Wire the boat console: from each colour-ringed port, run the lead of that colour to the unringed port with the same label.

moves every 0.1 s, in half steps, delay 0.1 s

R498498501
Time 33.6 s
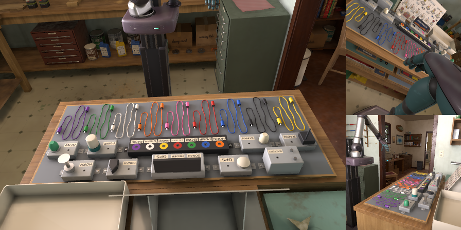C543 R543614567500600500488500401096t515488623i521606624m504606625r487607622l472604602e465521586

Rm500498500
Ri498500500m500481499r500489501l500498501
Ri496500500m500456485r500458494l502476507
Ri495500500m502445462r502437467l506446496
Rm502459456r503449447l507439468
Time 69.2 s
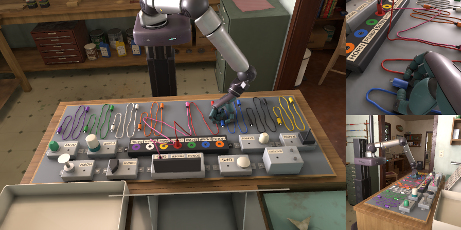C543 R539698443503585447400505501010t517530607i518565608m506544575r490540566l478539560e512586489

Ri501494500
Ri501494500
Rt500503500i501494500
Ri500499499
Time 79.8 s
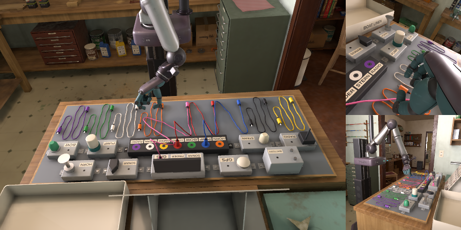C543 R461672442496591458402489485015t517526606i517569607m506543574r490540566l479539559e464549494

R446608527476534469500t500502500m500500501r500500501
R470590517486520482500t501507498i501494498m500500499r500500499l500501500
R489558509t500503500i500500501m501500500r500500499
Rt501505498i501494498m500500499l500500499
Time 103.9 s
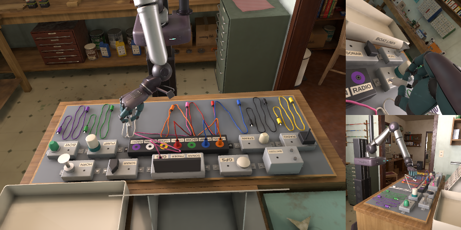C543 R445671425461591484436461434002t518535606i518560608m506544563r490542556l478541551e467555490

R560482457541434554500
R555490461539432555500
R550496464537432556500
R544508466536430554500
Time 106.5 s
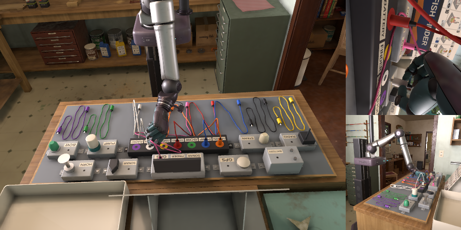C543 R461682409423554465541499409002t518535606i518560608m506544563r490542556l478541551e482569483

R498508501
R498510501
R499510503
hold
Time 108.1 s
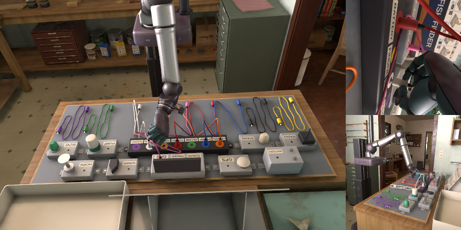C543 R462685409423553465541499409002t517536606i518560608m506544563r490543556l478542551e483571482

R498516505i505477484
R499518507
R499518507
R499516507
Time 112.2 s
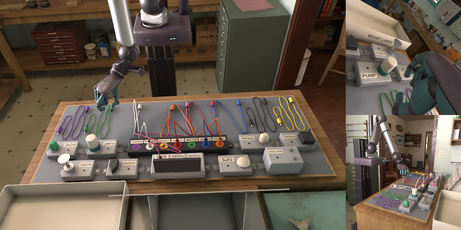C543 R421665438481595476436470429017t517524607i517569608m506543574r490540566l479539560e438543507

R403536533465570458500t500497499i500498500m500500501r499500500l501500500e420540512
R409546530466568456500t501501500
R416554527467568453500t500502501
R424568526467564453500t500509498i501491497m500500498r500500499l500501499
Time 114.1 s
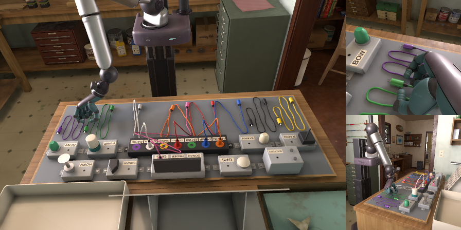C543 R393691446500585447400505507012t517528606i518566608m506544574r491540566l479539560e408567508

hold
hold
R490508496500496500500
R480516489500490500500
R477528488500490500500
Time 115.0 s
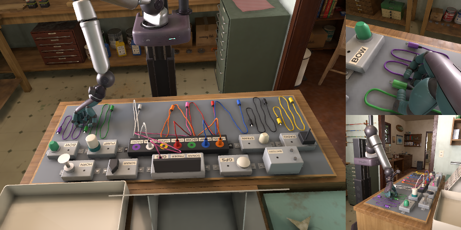C543 R390697444503585447400505502012t517528606i518566608m506544574r491540566l479539560e406572508

hold
hold
Rt500505500i500495500
hold
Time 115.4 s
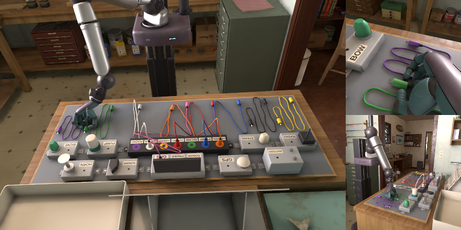C543 R390698444503585447400504502012t517528606i518566607m506544574r491540566l479539560e405574507

hold
Ri500495500
Rt500501500
Rt500501500i500495500
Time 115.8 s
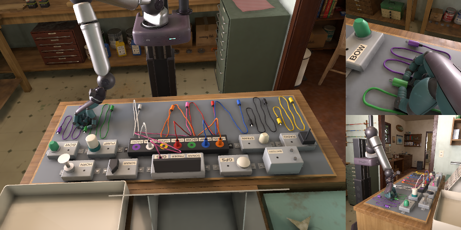C543 R390698444503585447400504502004t517533606i518560608m506544574r491540565l479539560e405574507

Rt500501499i500497499
Rt501507496i502492496m500500497r499501498l500500498
Rt502512494i503488493r500500497
Rt502513494i503487493m500500497l501500497
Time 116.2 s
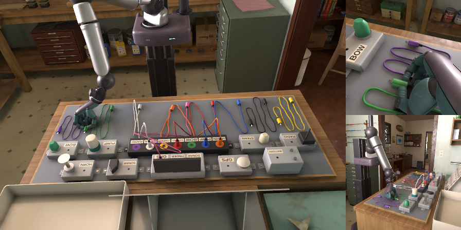C543 R390698444503585448400504502003t517534606i519558608m506544573r490540564l478540559e405574507

Rm500500497r500500497
Rt501514493m500500497r500500497l501501498
Rt503514492m500500497l500500498
Ri493490494m500500497r500500497l500500498
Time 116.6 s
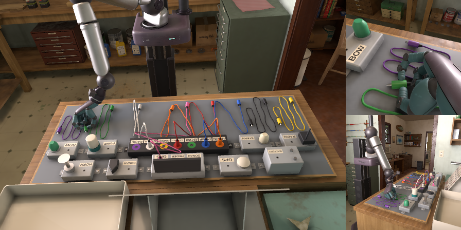C543 R389698444503585447400504502002t515534607i528556608m506544569r490541562l479540556e405575507

hold
R507502501t504514492i496487492m500500497r500500497l500501498
hold
Rm500500497r500501497l500501498
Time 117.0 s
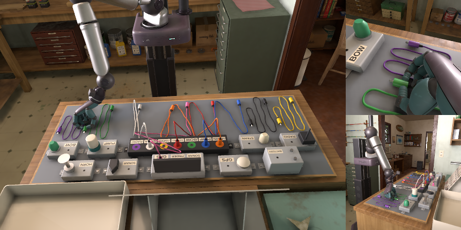C543 R389698444503585447400504502002t517535606i518558609m506544566r490541559l479540554e405575507

hold
hold
Rm500501499r499501499l500501498
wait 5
R507474501
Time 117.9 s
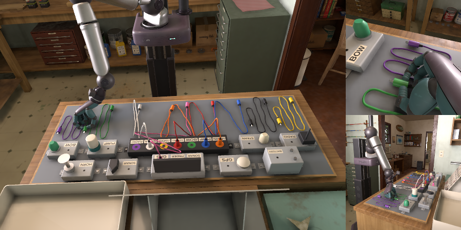C543 R389698444503585447400505502002t517535606i518558609m506545563r490542556l478542551e405575507

R513444499505498502500
R531406491515490509500t502512494i502487492r500501499
R556384483529480516500t502508496i502491495
R587378474542468521500t501507497e626380484
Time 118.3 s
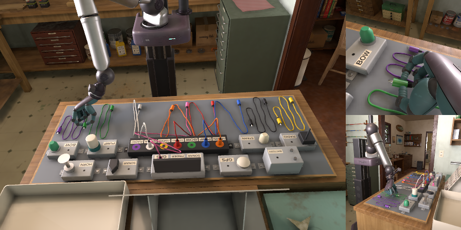C543 R392690443503587451400503499002t516534607i525557609m506545563r490543556l478542551e408568508

R609384469550460526500t503509495e635394484
R626396464554454529500t502510495i499489494e626416490
R636408462554452529500t502511494i501488493e613438491
R644420461554450529500t502512494i503486492e596458490
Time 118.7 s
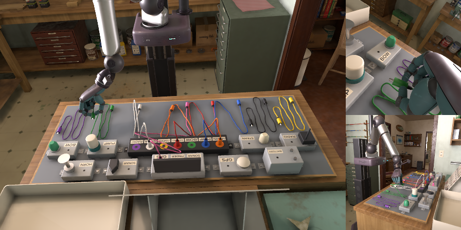C543 R408672439497597475403491477003t516534607i518558609m506545563r490543556l478542550e428550505

R648428459552448530500t501511495i503488493
R651438457550446531500t500506497i502491495
R651446457547446530500
R653454457544444531500t500506497i499493496
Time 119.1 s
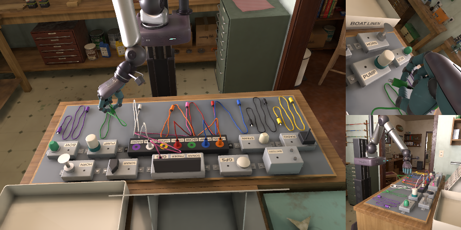C543 R431661432484599500416487448003t516534607i520558609m506545563r490543556l478542550e443545503

R655462456539444531500
R658472457536442533500
R660480456534442533500t500507497i501492495
R659490454531440537500
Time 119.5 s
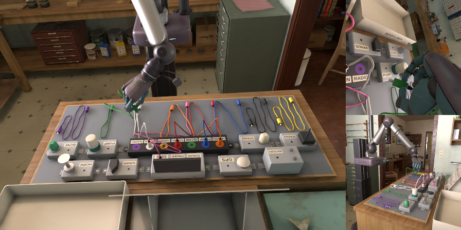C543 R455655425465593514438488422003t516534607i519558609m506545563r490543556l478542550e454546498

R659500454528440540500
R657514455525440544500
R655530456521440545500t500508496i502491494
R646554460517442549500t500509495i502489493
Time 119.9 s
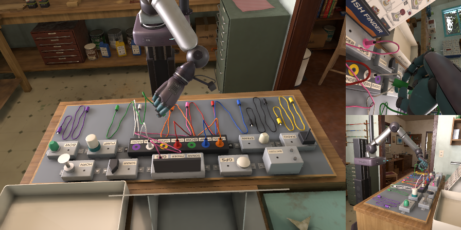C543 R479655417441580512469492405003t515534607i518558609m506545563r490543556l478542550e469554490

R632578463513444551500t500511494i502488492
R603604471507452547500t501512494i503486491
R571620478504462540500t500513493i503485490
R537614489500476526500t500514493
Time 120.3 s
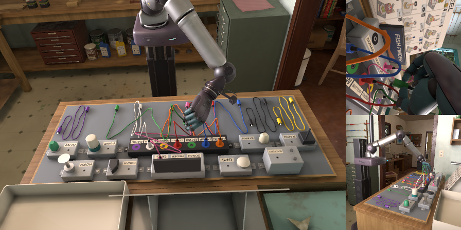C543 R499667411420561498500496400003t515534607i518558609m506545563r490543556l478542550e488570484

R513594495
R500558500t505513494i501488493
Rt506509496i500491495
R496510502t505507497i499493496
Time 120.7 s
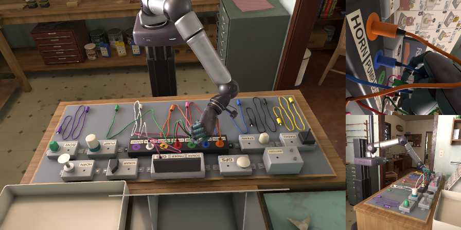C543 R502680409416553491508496400002t514534607i520557609m506545563r490543556l478542550e496585481

hold
hold
Ri502492496
hold
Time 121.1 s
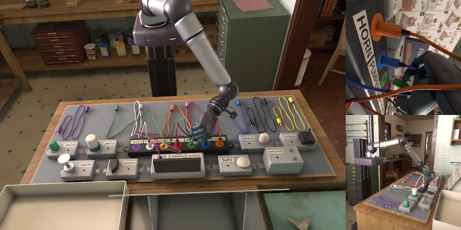C543 R502681409416554491508496400003t516534607i518558609m506545563r490543556l478542550e496586481

hold
R496498502
R494498502
hold
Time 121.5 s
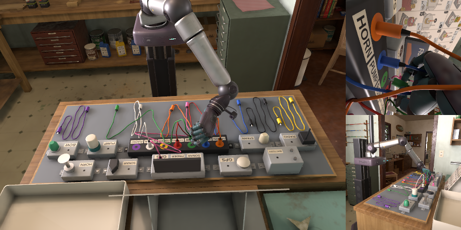C543 R502681409416554491508496400003t516534607i519557609m506545563r490543556l478542550e496586481

hold
hold
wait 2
R492500501
R487504499t502510495i501491494
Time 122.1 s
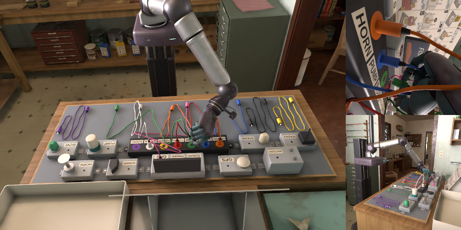C543 R502681409416554491508496400003t516534607i519557609m506545563r490543556l478542550e496586481

R484506498i501490494
R489508500
R494508502
R499508503
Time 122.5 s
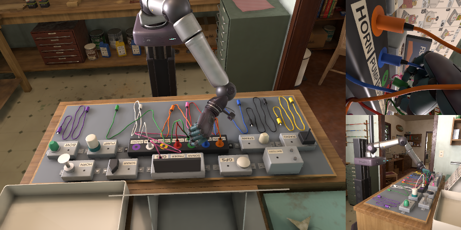C543 R500682409416554491508496400003t516534607i518557609m506545563r490543556l478542550e495586480

R499508503
R500508500
R501506502
R505504502
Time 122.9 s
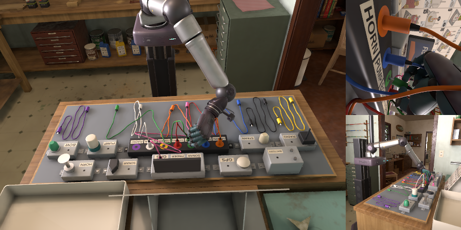C543 R500684409416554491508496400003t516534607i518557609m506545563r490543556l478542550e496587480

R510504504t502511495i502489494
R513502505t503513493i503488492
R513502505t503515492i503486491
R510502504t504516491i503484490
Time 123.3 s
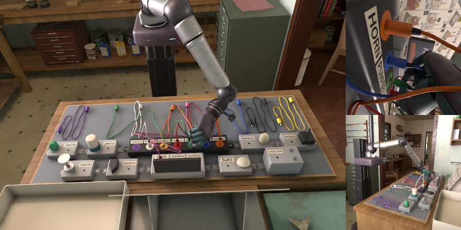C543 R501684409416554491508496400003t516534607i519558609m506545563r490543556l478542550e496588480

R509504505t504518490i501482488
Rt504520488i503481486
hold
Ri504481486
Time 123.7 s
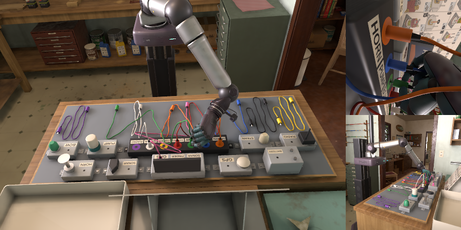C543 R503684409416554491508496400002t516534607i518558609m506545563r490543556l478542550e497589480

hold
hold
hold
hold
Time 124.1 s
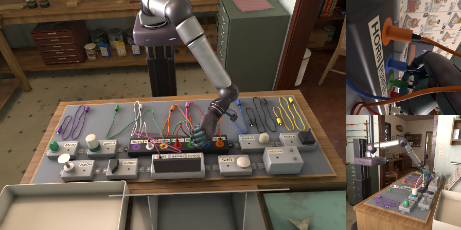C543 R503684409416554491508496400002t515534607i518558609m506545563r490543556l478542550e497589480

hold
Rt505522486i505478484
R500502504t506524484i506477482
R499506507i506476481
R499508507t506525483
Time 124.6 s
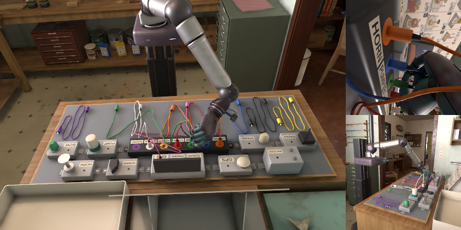C543 R503684409416554491508496400002t515534606i518558609m506545563r490543556l478542550e497589480

R499512507
R501516506
R501520506
R501520506
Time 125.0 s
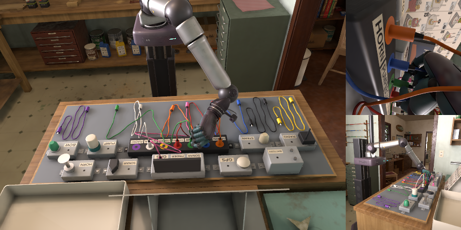C543 R502685409416554491508495400002t515535606i518558610m506545563r490543556l478542550e497590480

R501522508
R503524507
R504522509
R504524509
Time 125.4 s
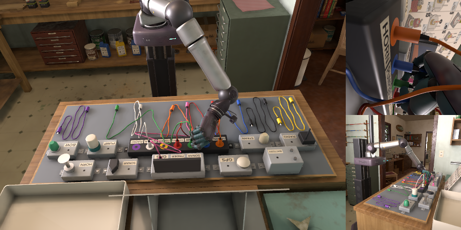C543 R502687409416554491507495400002t515535606i518558610m506545563r490543556l478542550e498591480

R504528509
R498498501500500500500
hold
R498496501
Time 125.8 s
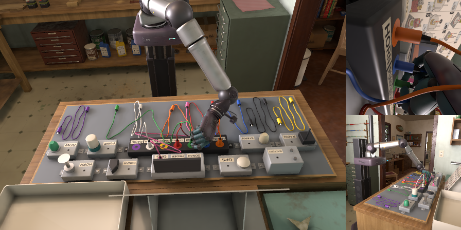C543 R502687409416554491507495400002t513535606i518558610m506545563r490543556l478542550e498592480

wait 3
Rt507524484
R501494502t505519489i504481486m500499503r500499502l500499501
R515478505500500496500t503501497i500502495m500498507r500498506l501498505
R531454506501500487500t499481503i497520500m500499507r500499506l501498508
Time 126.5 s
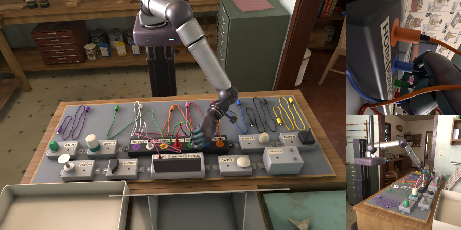C543 R502687409416554491507495400002t514535606i518558610m506545563r490543556l478542551e498591480

R556420513501500467500t500478503i497523501m500500507r500499508l501499504
R568396521503502445500t499480503i497520502m500500506l500500502
R576388531500506428500t500492501i499507501r500499503l500500502
R584390538495516422500t500498500r500499502l500500502
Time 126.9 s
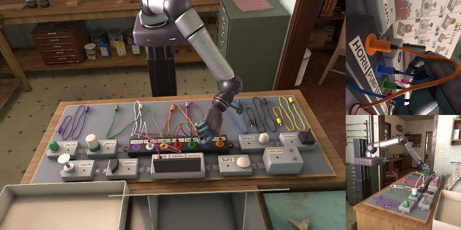C543 R510678410425565492506495400032t515515609i515580610m506544573r490541565l478540557e495581482

R596394548485532428500
R607412563478548438500i500499500
R609438567473560451500r500500499l501499501
R606456566468568459500
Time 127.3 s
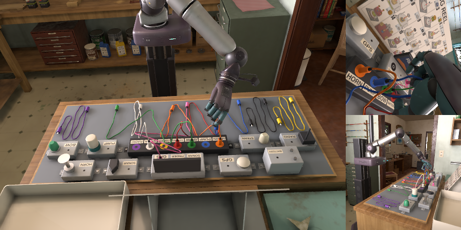C543 R525663417455589494490489401034t515513609i515581611m506543575r490540567l478540559e488566486

R597474565465572465500
R590488564464574465500
R585500562464574465500m499501499
R579512558461572464500t501505497i501494497
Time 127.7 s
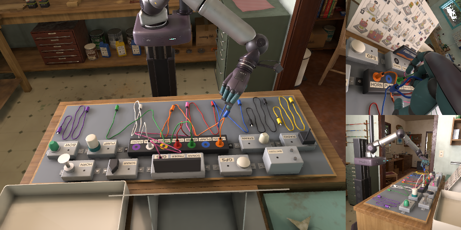C543 R543658427473596491450478416034t515513609i515580611m506543575r490540566l479539560e500567490

R575524555461570464500t502513497i502488497
R570534553461570464500
R565544551460570463500t502510499m501500500
R562554548459568461500t500502500i500499500
